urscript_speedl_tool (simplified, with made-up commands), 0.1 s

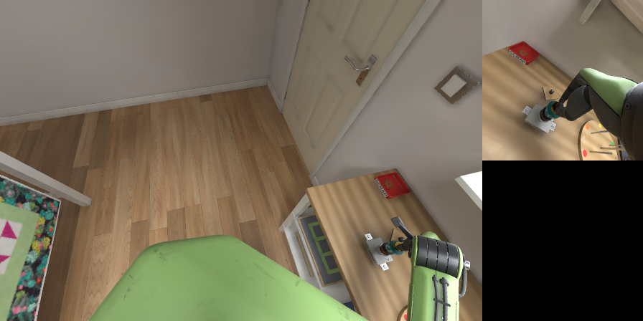R 496 644 81, 0 100 0, 96 0 28, 3, tips 15 33 124, 16 58 126, 6 44 68, -10 41 60. Base. Camera 789, 0 86 51, 100 0 0

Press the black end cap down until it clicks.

speedl(in_tool([-0.001, 0.004, -0.012, 0.00, 0.00, 0.04]), a=5)
rq_move(255)
set_thumb([0.000, 0.000, 0.000])
set_index([0.000, 0.000, 0.000])
set_middle([0.000, 0.000, 0.000])
set_ring([0.000, 0.000, 0.000])
set_base([0.000, 0.000, 0.00])
